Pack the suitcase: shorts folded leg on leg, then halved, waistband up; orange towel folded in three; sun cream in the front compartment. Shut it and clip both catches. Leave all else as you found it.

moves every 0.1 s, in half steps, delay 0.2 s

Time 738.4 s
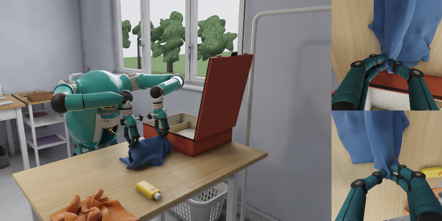C515 R457632567510599488565484425001t500493644i512513645m488510646e377575560 L493633599510599488435516575000t500509644i512491646m488494647e515569676

R525532470 L527534471
R525532470 L527532471
R525532470 L525530470500500500500
R525532470 L525532470
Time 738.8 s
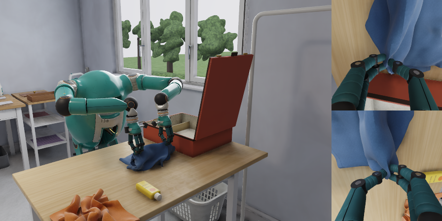C515 R462639561510599489565485425001t500493644i512513645m488510646e382579562 L499640592510599488435515575000t500509644i512491646m488494647e513573672

R528532469500500500500 L528532469
R528530469 L528530469500500500500
R528530469 L528528469
R526530468500500500500 L528528469
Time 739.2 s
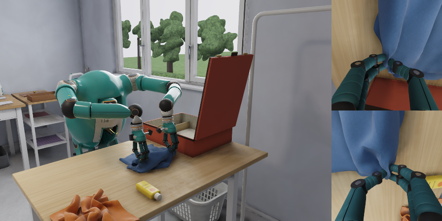C515 R468645555509599489565486425001t500493644i512513645m488510646e388583564 L504646586509599489435515575000t500509644i512491646m488494647e509578666

R525526470 L525526470500500500500
R524520474 L522522473
R518516480 L516516481
R510512487500500500500 L512510488
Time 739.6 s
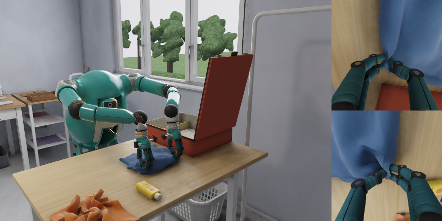C515 R473651548509599489565486425001t500493644i512513645m488510646e395585569 L509652580509599489435514575000t500509644i512491646m488494647e503582660

R505506494 L508506493
hold
hold
R501502498
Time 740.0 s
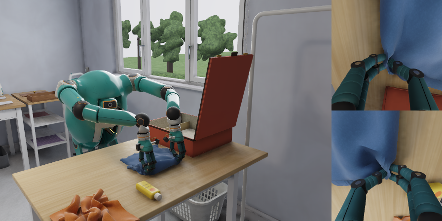C515 R475652547509599490565486425001t500493644i512513645m488510646e398586570 L511654578509599489435514575000t500509644i512491646m488494647e501583658

hold
E502502
E513518
E531545
E548570
E554579
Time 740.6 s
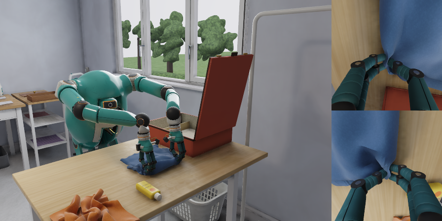C515 R475652547509599490565486425001t500493644i512513645m488510646e398586570 L511654578509599489435514575000t500509644i512491646m488494647e501583658

E545566
hold
hold
hold
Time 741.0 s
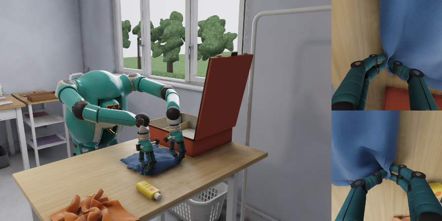C515 R475652547509599490565486425001t500493644i512513645m488510646e398586570 L511653578509599489435514575000t500509644i512491646m488494647e501583658

hold
hold
hold
hold
R501500498t500521488i500485493m500482492 L501500498t500477487i500517491m500520489
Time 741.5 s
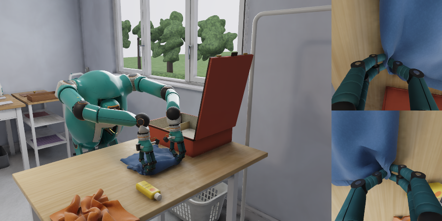C515 R475652547509599490565486425001t500493644i512513645m488510646e398586570 L511653578509599489435514575000t500509644i512491646m488494647e501583658

R503498497t500508495i500494497m500493496 L503498497t500490494i500506496m500507495
R503496497t500490500i500505500m500507500 L503496497t500507500i500492500m500490499
R501496498t500483502i500510501m500513501 L503496497t500514501i500486501m500484500
R501496498t500482502i500510501m500514501 L501494498t500516502i500486501m500483500
R503496500t500485502i500507501m500509501 L500494497i500491501m500489501
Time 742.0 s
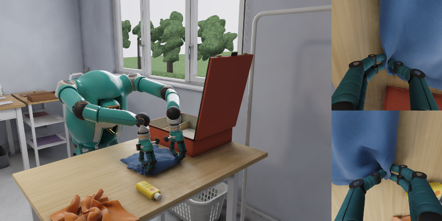C515 R475651546509599489565486425019t500482644i512519646m488518646e398586570 L512653578509599489435514575018t500518644i512482646m488483646e501583658

R503496500t500490501i500502501m500503501 L501496498t500504500i500497500m500496500
R501496498 L501496498
Lt500499500
Rt500499500
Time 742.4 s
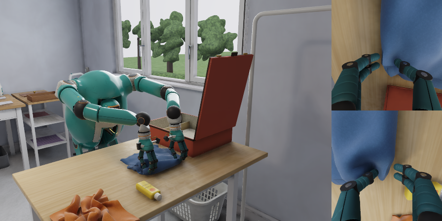C515 R475650546509599490565486425035t500471646i512523647m488523647e398585571 L512652577509599489435514575031t500525645i512477646m488477646e501582657

Rt500501501
Rt500502501
Rt500502500
Rt500502500
R500498500t500497500i500505500m500504500 L500498500t500505500i500495500m500495500
R500484500t500493500i500508500m500507500 L500484500t500507500i500493500m500493500
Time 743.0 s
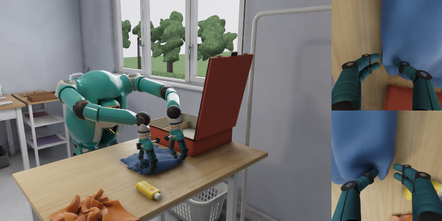C515 R475650546509599490565486425032t500473646i512523647m488523647e398585571 L512652577509599489435514575030t500524645i512477646m488477646e501582657

R500466500498500499500t500492499i500507500 L500466500
R497450503497500497500t500494499 L497450503498502499500
R495442506497500497500t500499500 L495442506497502497500
R492444509t500502500 L494444510
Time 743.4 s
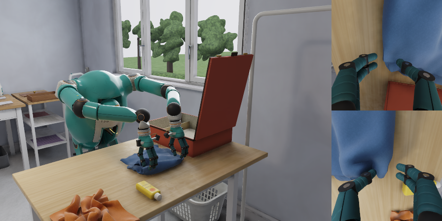C515 R475642546510599488565484425047t500466645i512530647m488530647e397582569 L511643578510599488436516575044t500531645i512470646m488470646e502578658

R488448514 L489450517
R475454523 L479454527
R464456533 L473456538502500501500
R456460542502500501500 L466460550503500503500
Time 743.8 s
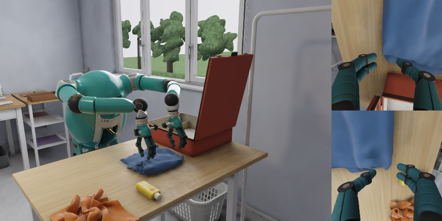C515 R472632549511599487565483425045t500468645i512531647m488530647e392576566 L509633581511599487436517575044t500531645i512470646m488470646e507571663

R451464548503500503500 L460464556503500503500
R450472549503500503500 L458472556503500503500
R450480549503502503500 L456480557503500503500
R451488548503500503500 L459488554
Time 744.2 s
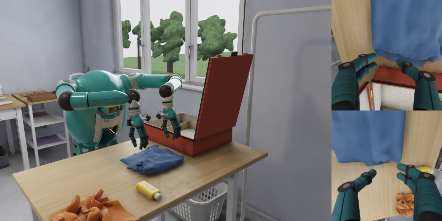C515 R460623561510599488565485425045t500468645i512531647m488530647e382572561 L499625594510599489436515575044t500531645i512470646m488470646e513566672

R454494548503500503500 L460496550503500503500
R457500547503500503500 L460502550
R457502547503500503500 L460502550503500503500
R456504549503500503500 L460502550503500503500e510490522
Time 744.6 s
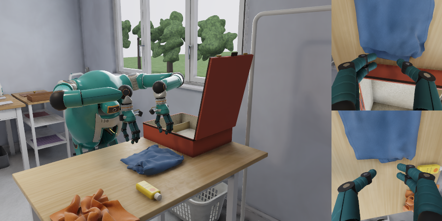C515 R451622570509599489565486425045t500468645i512531647m488530647e374571559 L492624605509599490436514575044t500531645i512470646m488470646e516565679

R456506549503500503500 L457506550503500503500
R460508544503500503500 L461508546503500503500
R465506538503500503500 L466508540503500503500
R474508530 L474508530
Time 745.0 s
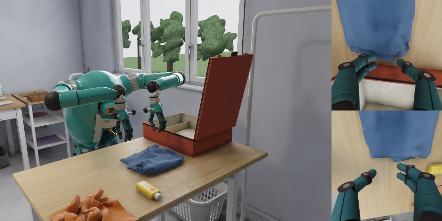C515 R442623580508599491565488425045t500468645i512531647m488530647e369571558 L483625615508599491436512576044t500531645i512470646m488470646e519564684

R483506520 L483506520
R491504511 L491504511
hold
hold
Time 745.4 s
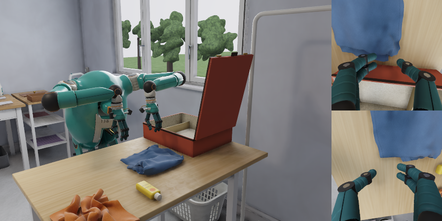C515 R438625585507599492565489425045t500468645i512531647m488530647e367572558 L478626620507599492436511576044t500531645i512470646m488470646e519564685

hold
R502510501502500501500t500505500i500494499m500494499 L498510506502500501500t500495500i500504500m500505500
R502522504 L494522510
R502534510502500501500t500505500i500495500m500494500 L493536515503500503500i500505500
R502542513503500503500t500505500i500496500m500496500 L492544519t500494499i500505499m500504499
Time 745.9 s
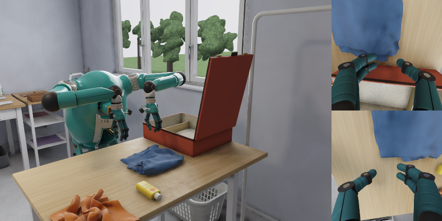C515 R438626586506600492565490425040t500470645i512528646m488528647e368573558 L478627621506600493435510576040t500529645i512471646m488472646e519565685

R502546510503500503500t500503500i500499500m500498500 L492548519503498503500t500499500i500501500m500501500
R503548508503500503500t500512497i500492498m500491498 L493548518503498503500
R503548508503500503500t500503499i500498499m500497499 L495548515503500503500i500499501
R502548507504500501500t500510497i500492498m500492498 L498548512503500503500
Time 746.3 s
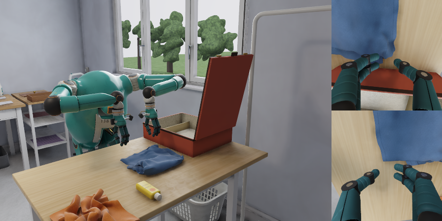C515 R438636588504600494565493424030t500476645i512524646m488523647e369579558 L476637625505600495435507575032t500524645i512476646m488476646e520571686

R502550507504500501500t500496501i500502501m500503501e503520503 L501548508
R502548507t500495502 L500548506502500501500
R503542505 L502544504
R502538504 L503538503
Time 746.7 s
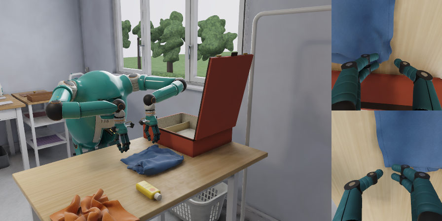C515 R439647589503600497565496424020t500481644i512520645m488518646e371584559 L476648628503600497434504575033t500525645i512475647m488475646e520577687

R500530503 L503528500e500508500
R499522502 L502520501
L502508501
L500504503
